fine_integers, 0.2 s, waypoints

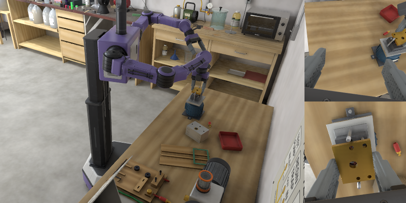R 545 -14 183, -1 -1 -100, 95 -31 0, 56. L 525 262 333, 57 -51 -64, -66 -75 0, 94. Base. Camera 451 -1417 934, -11 84 -53, 98 17 6
54480,-1389,18272,25383,18406,-215,5583,52483,26182,33253,24388,-9140,11337,9400,0,0,0

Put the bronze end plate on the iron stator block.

54396,-1327,17858,25352,18391,-72,4575,52442,26188,33270,24387,-9141,11341,9400,-1,0,-1
